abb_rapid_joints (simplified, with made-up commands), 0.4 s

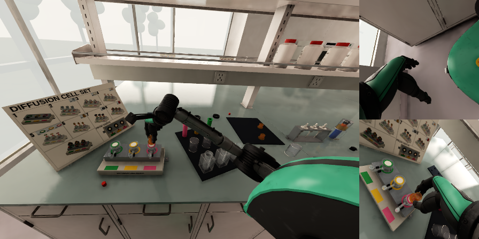R joints 45 41 -33 120 36 -94 46, 507 -170 989, 1 4 -100, 100 -3 1, 19, tips 15 30 124, 24 65 125, 6 62 125, -10 43 56, -22 42 51. L joints -25 9 0 60 3 0 -4, 131 312 419, -13 16 -98, -99 7 14, 96, tips 15 12 123, 21 -106 124, 4 -106 125, -13 -107 122, -28 -104 102. Torso joints 269. Base. Head -32 28. Camera 121 -48 1343, 70 -47 -54, -53 -85 5
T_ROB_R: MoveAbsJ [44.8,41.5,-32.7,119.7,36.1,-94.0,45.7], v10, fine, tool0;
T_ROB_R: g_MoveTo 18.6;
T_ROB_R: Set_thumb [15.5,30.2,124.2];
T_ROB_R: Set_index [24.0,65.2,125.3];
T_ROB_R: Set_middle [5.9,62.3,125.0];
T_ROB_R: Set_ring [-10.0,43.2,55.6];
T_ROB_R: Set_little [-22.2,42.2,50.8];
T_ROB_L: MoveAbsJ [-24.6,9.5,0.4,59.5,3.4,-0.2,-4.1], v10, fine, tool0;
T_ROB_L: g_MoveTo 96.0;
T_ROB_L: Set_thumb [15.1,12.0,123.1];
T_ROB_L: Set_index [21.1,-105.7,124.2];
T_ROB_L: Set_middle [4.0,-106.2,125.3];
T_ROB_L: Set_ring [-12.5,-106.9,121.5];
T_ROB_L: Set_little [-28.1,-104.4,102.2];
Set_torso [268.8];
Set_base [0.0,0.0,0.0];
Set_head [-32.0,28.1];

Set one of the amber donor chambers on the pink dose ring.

T_ROB_R: MoveAbsJ [43.3,41.7,-32.8,119.6,35.5,-92.4,46.0], v30, fine, tool0;
T_ROB_R: g_MoveTo 3.7;
T_ROB_R: Set_thumb [15.5,40.2,121.2];
T_ROB_R: Set_index [22.9,58.7,123.5];
T_ROB_R: Set_middle [5.9,58.8,123.7];
T_ROB_R: Set_ring [-10.3,42.5,55.7];
T_ROB_R: Set_little [-21.6,41.8,50.9];
